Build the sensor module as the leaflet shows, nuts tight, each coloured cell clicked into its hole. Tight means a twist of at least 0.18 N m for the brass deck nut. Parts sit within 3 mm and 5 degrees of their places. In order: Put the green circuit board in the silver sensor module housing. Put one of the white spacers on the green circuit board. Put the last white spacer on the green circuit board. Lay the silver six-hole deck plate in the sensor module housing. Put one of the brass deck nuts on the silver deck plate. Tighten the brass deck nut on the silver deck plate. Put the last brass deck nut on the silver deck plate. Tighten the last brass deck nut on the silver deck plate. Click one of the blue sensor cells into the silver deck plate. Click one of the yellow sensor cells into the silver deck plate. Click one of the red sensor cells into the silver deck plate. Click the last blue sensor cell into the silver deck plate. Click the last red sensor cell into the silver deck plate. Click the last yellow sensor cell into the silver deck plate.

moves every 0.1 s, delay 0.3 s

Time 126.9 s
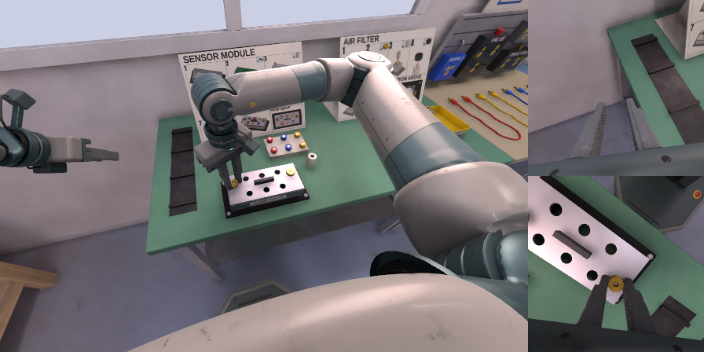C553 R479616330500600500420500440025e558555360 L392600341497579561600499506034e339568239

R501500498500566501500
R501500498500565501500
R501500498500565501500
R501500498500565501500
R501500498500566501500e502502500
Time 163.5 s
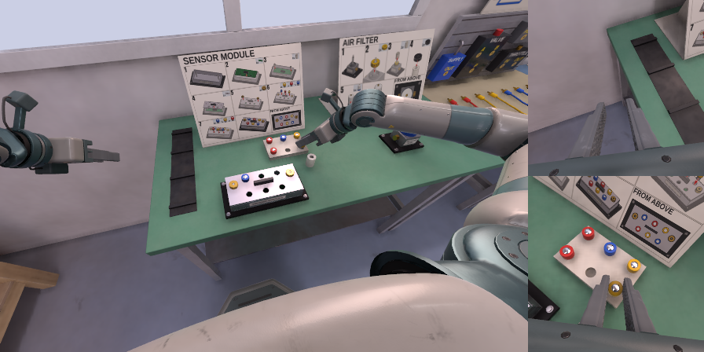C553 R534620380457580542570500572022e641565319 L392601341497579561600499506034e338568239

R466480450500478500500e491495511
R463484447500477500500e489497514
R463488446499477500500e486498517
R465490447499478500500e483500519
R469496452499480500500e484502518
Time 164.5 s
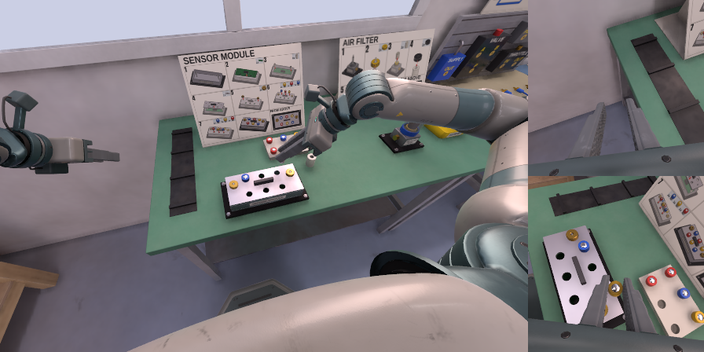C553 R510606346443581514523499597022e633563329 L392601341497579561600499506034e339568239

hold
hold
hold
R501501499
R501503499
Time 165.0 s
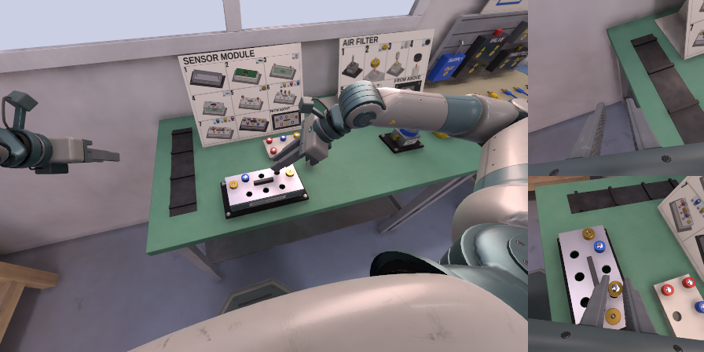C553 R509609343441580511518500598022e632565329 L392601341497579561600499506034e338568239

R501506499
R501507499
R501508500
R500509499
R500510499
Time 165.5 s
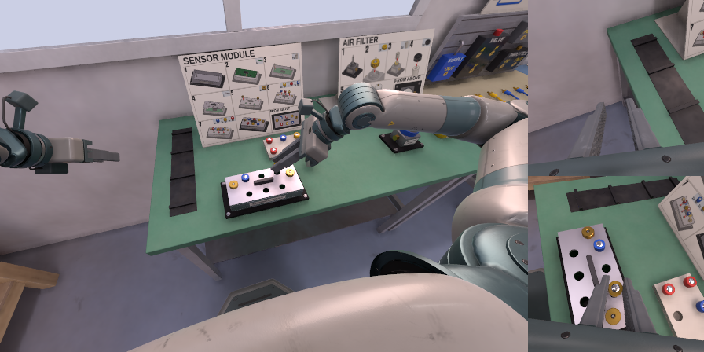C553 R509611343442580511518500598022e632566329 L392601341497579561600499506034e338568239

R500511499
R500511499
R500509499
R500506499
hold
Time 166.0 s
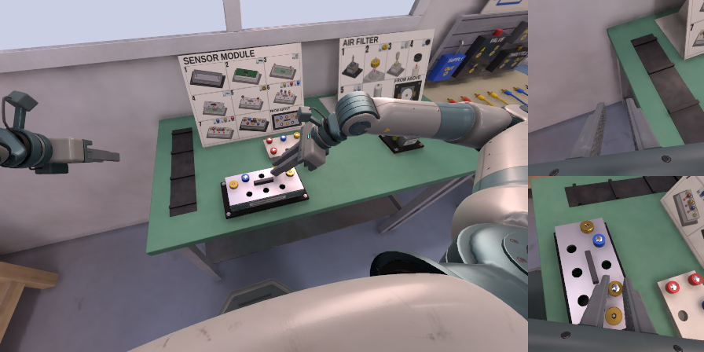C553 R509615343442580510518500598022e632568328 L392601341497579561600499506034e338568239

R500504499500500500500
hold
hold
R500501499
R500499499
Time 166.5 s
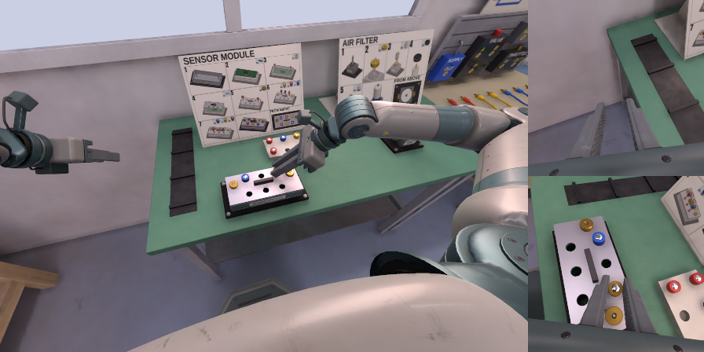C553 R509617343441580511518499598022e633569328 L392601342497579561600499506034e338568240

R500498499
hold
hold
R500499499
hold
hold
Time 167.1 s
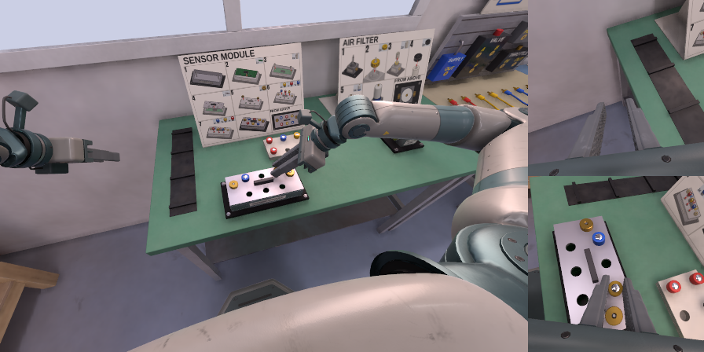C553 R509616343441580511518500598022e633568328 L392600341497579561600499506034e338568239

R500499499500500500515
R500499499500500500506
hold
hold
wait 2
R501490499 L510500501500501500509
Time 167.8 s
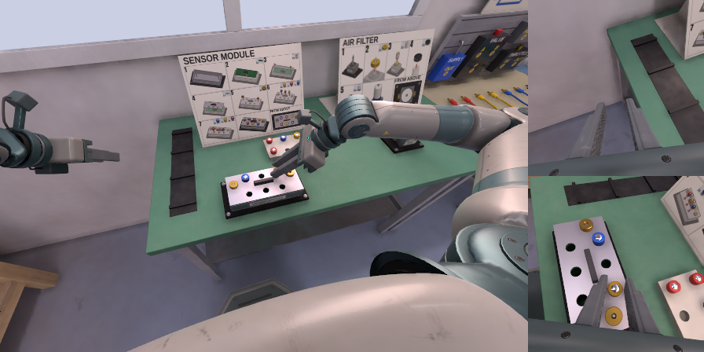C553 R509616343441580511518500598028e633569328 L392601341497579561600499506034e338568239

R502480501500501500500 L520501504
R508472508500505500500 L534502507501502500500
R515471517500510500500 L544503509501503500500
R528476525500516500500 L554504511501504500500e520514551
R538482529500520500500 L560504513500504500500e525514559
R546488529500523500500 L565504513501504500500e532515563
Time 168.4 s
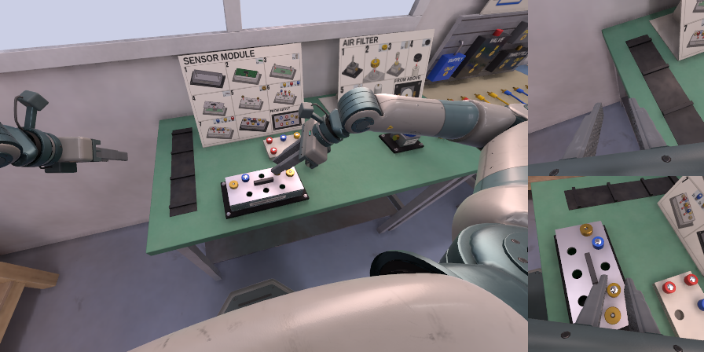C553 R510610344442580513521500598028e634565327 L400601343498579562600499504043e341571248

R548492528500524501500 L567505513501504500500e536515563
R549494526501524501500 L567505514501504500500
R549496524501524500500 L566505514501504500500
R549496522501523500500 L566505514501504500500
R549496521500524500500 L566505513501504500500
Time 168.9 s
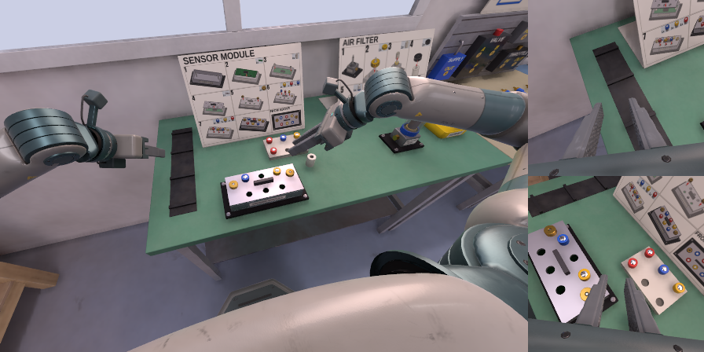C553 R525604355447580528547500588028e643560318 L423603348502578562600499499043e351577269

R549496519500524500500 L566505513500505500500e551508549
R548496517500524500500 L566504513501505500500e552506545
R547496514501524500500 L566504513501505500500e553505541
R546495513501524500500 L565505513501504500500e554505537
R546495512501523499500 L565505514501504499500e554503533
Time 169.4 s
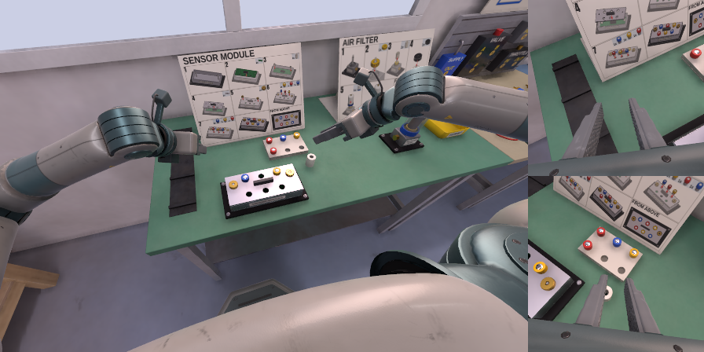C553 R548602366461580546577501564028e653554301 L455606356506578562600500492043e375582297

R545496514500523499500 L566505513501504499500e549490532
R541496514500521500500 L565505513501505499500e549486529
R536496514500518500500 L562504513501505500500
R528497511501514500500 L555504511501504500500
R521497508501510499500 L548502509501503499500
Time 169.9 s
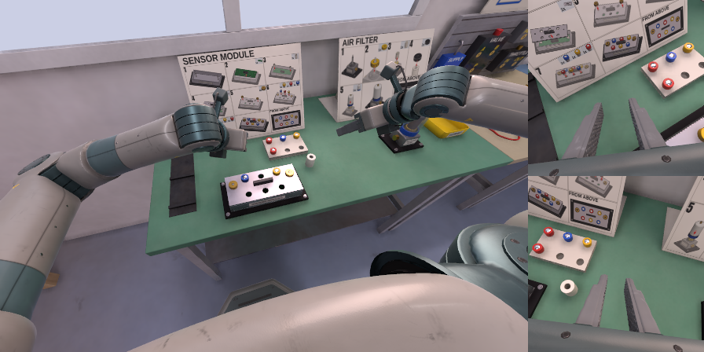C553 R568601373479580557594500533028e656551293 L483609362509577563599500486043e398581313

R512498504501506499500 L538502507501503499500
R505498501500503500500 L528501505
L516500503
L507499500
L502499499
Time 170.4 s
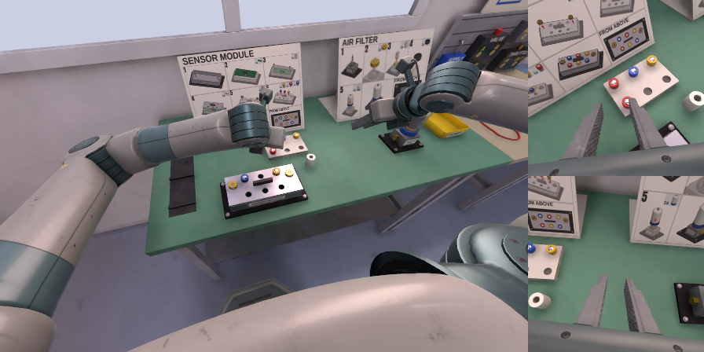C553 R578601377490579560599500517028e657551291 L505611367513577563598500481043e415580319

hold
hold
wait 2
R498498499 L498499498
hold
hold
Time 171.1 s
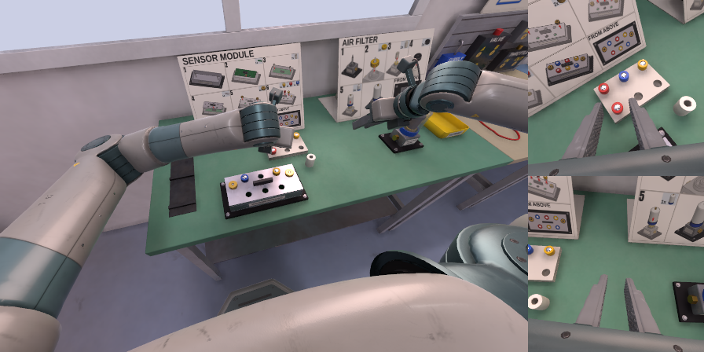C553 R579601377490579560599501516028e657551291 L508611368513577563598500480043e417580319

hold
R499499498
hold
L499500499500500500494
L500505503
L501512508
L503517512
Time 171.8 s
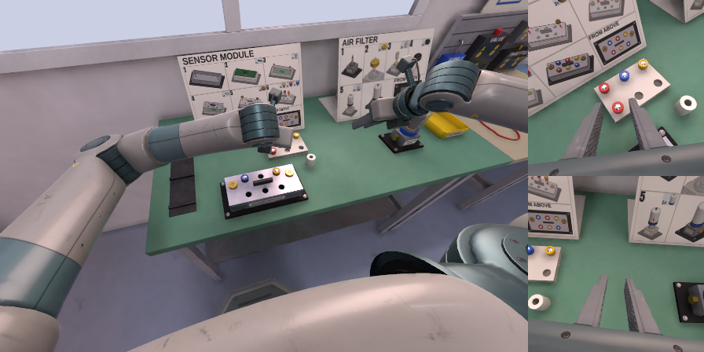C553 R578601377490579560599501516028e657551292 L508611368513577563598500480041e417580319

L503520513
L503519510
L501517506
L500515503
L500514501
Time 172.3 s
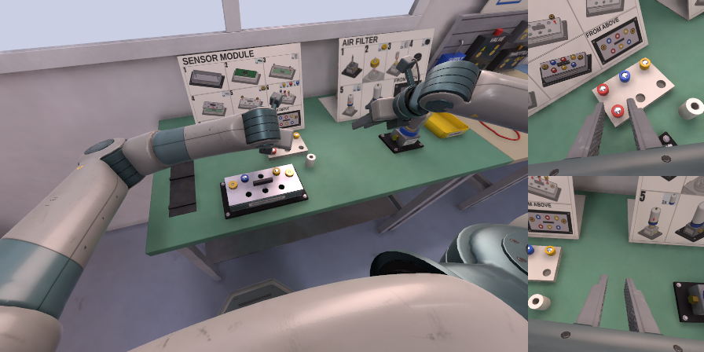C553 R578601377490579560599501516028e657551292 L509617371513577563598500480037e417583319

L500509500500501500500
hold
L499500499
L499499499500500500463
hold
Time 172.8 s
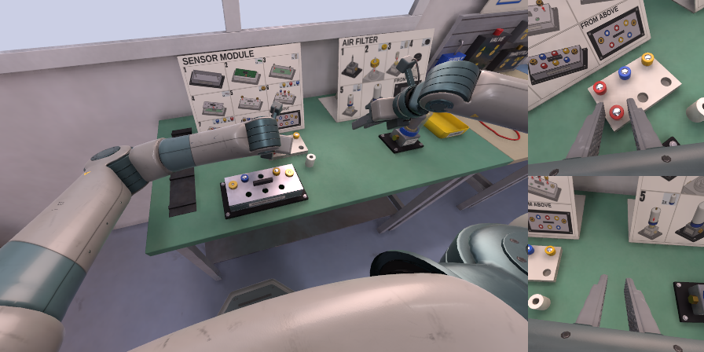C553 R578601377490579560599501516028e657551292 L509624374514577563598500479037e418587317

hold
hold
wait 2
L500490499
L499479497
L497468492500498500500
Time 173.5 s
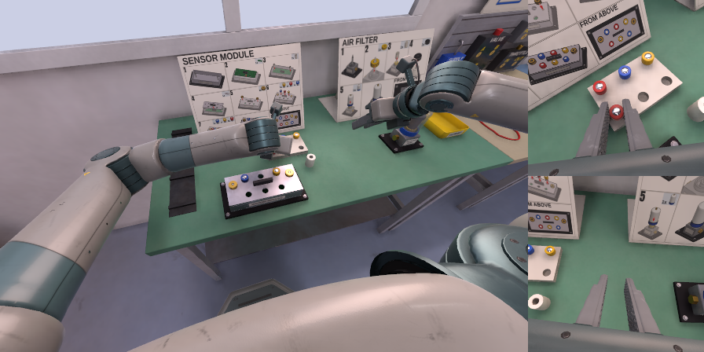C553 R578601377490579560599501516028e657551292 L509624374514577562598500479022e418587317

L494462483500496500500e501476508
L489464468500493500500e497463510
L484469454500491500500e493449511
L480477444500490501500e494442510
L478483441499490501500e496437509
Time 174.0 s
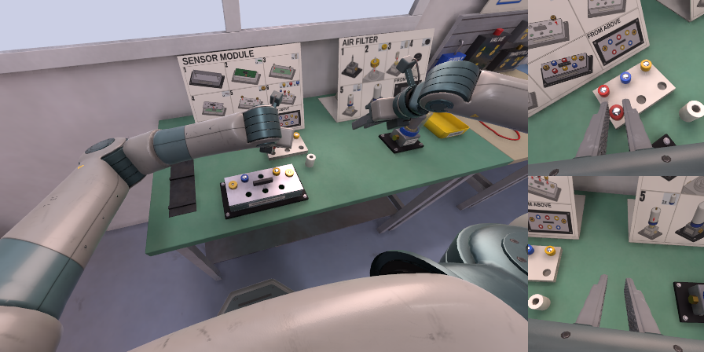C553 R578601377490579560599501516028e657551291 L508612369512577563599499483022e417579320

Re499501502 L479491445499491501500e501442507
L482498452499492501500e505451505
L488506466499494501500e509463503
L492513479499496501500e509473502
L496512491e506484501
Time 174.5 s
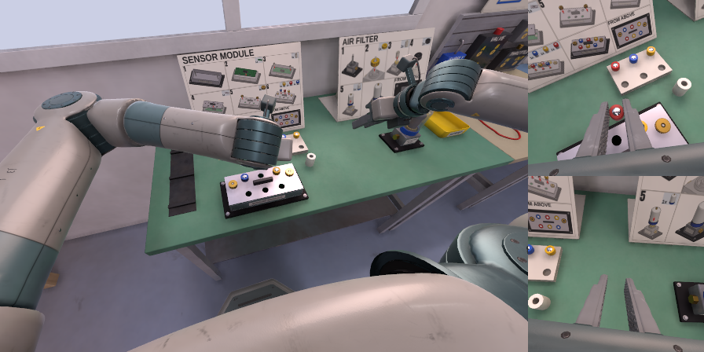C553 R578600377490579560599501516028e657551292 L501605348504576565600500495022e415558323

L497507496499499500500
hold
hold
hold
L500501498
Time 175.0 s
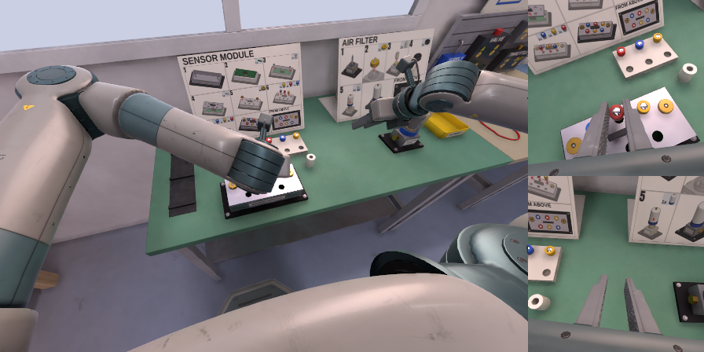C553 R578601377490579560599501516028e657551292 L498609341500577564600500500022e418548324

L501503498500500499500
L501506498
L500507498
L499508499
L499508499
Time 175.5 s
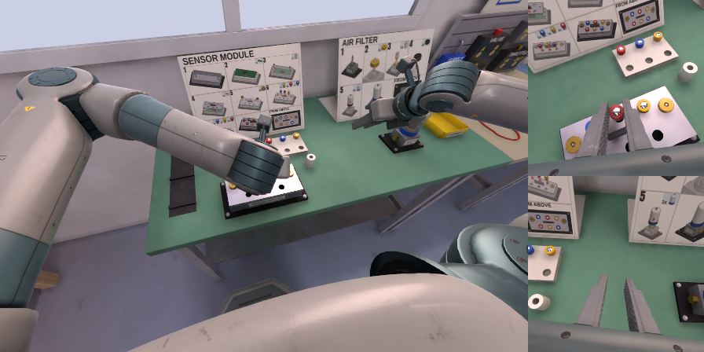C553 R578601377490579560599501516028e657551292 L498610341500577564600500500022e418548324

L499510499
L500511498
L500511498
L500509499
L499506499
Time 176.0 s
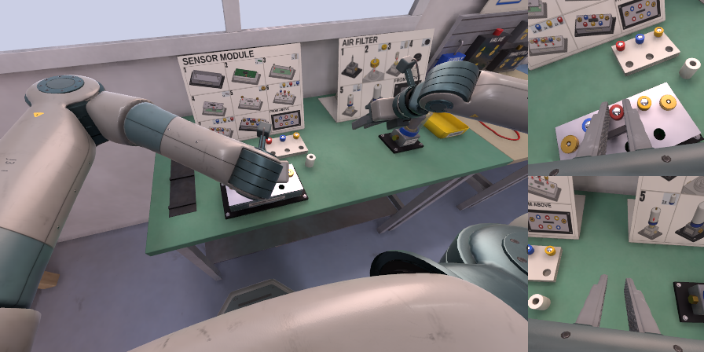C553 R578601377490579560599501516028e657551292 L498614341501577564600500500022e418551324

hold
hold
hold
L499500499
L499498499
hold
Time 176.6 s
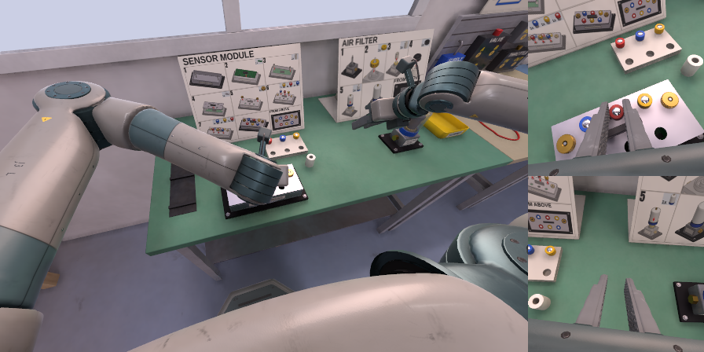C553 R578601377490579560599501516028e657551292 L498617341501576565600499500022e418554324

hold
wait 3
L499499499500500500515
L499499499500500500506
hold
L500499498
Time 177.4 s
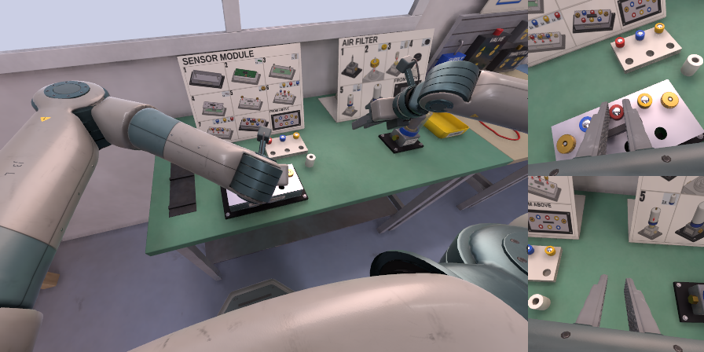C553 R578601377490579560599501516028e657551292 L498617341501577564600499500022e418554324

hold
hold
hold
L499491499
L500482500
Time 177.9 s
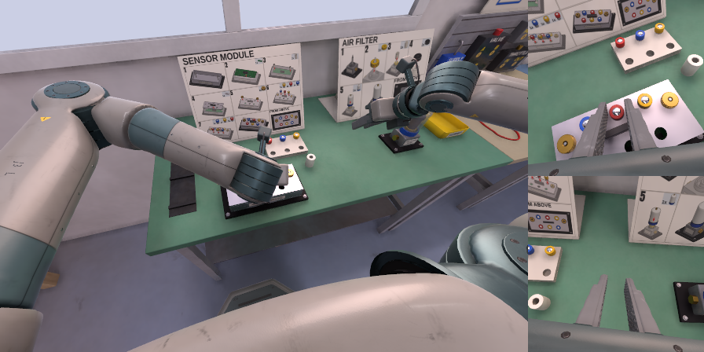C553 R578601377490579560599501516028e657551292 L498616341501577564600500500028e418554324

Re500501501 L503474508500501500500e498479500
L508472518500503500515
L514480533500505500500
L520490545501506500500
L523499553501507500500
L525504556501508499500e507504501
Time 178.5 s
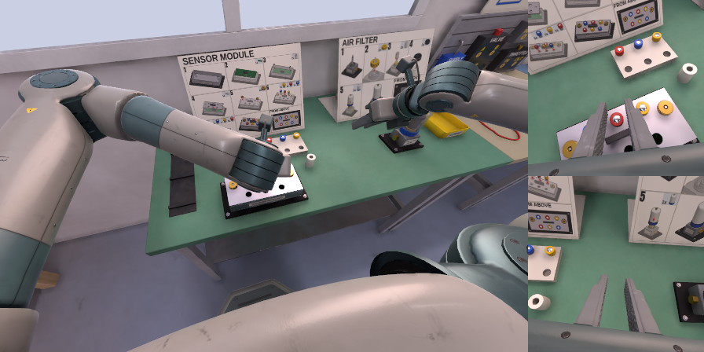C553 R578601377490579560599501516028e657551292 L500608345502577564600500498043e418546324

Re499501502 L525506556501508499500e509505502
L524507554502508499500e513508503
Re499495501 L521505548502507500500e513507503
L517507540502507500500e512509503
Re499504502 L514505531e510508502
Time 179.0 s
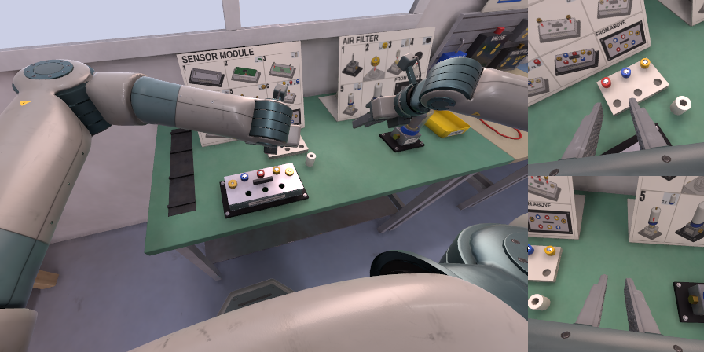C553 R578599377490579560599501516028e657550292 L510608368508577563599500488043e421546324

L511502524501504499500e507504501
L506502513e506503501
L503499506e501501500
Le500503500
hold
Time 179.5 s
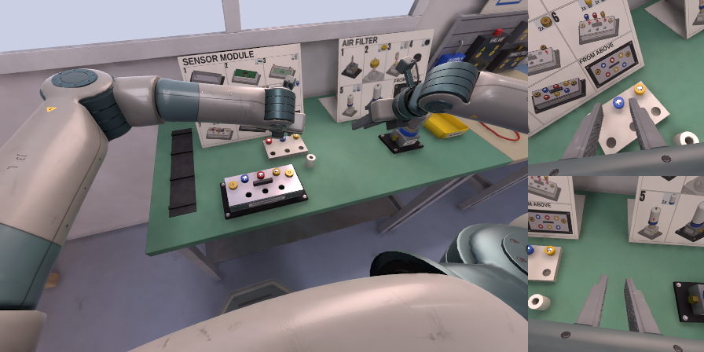C553 R578600377490579560599501516028e657551292 L517611384513576563598500480043e425549325

hold
L500505504501500500493
L501511508
L503517512
L503519512
